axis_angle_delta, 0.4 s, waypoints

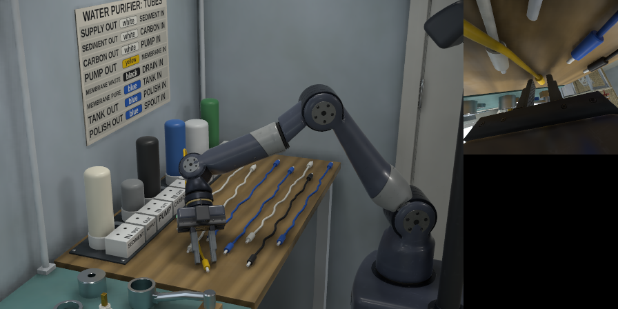R 473 348 819, -37 60 -71, -84 -54 -1, 26. Base. Camera -53 1498 1526, 35 -87 -34, -93 -37 0

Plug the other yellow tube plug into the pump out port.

position: 0.0 0.0 -0.1; gripper: 0.0
base: 0.0 0.0 0.0
